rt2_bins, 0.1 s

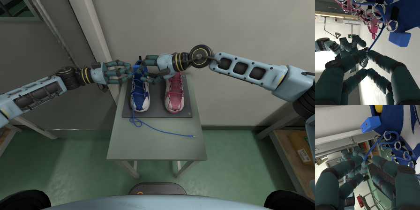R 539 56 1014, 20 86 -46, -29 -40 -87, 14, tips 18 -15 131, 19 15 131, -19 16 131, -19 -15 131. L 551 118 1012, 21 -98 0, 97 21 -8, 0, tips 19 6 132, 19 -9 132, -19 -7 131, -19 6 132. Base. Head 0 55. Camera 142 1 1371, 56 0 -83, 0 -100 0

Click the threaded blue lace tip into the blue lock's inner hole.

0 127 130 129 129 126 130 223 128 128 128 128 128 128 128 128 128 128 128 128 128 127 128 124 130 128 255 128 128 128 128 128 128 128 128 128 128 128 128 128 128 128 128 128
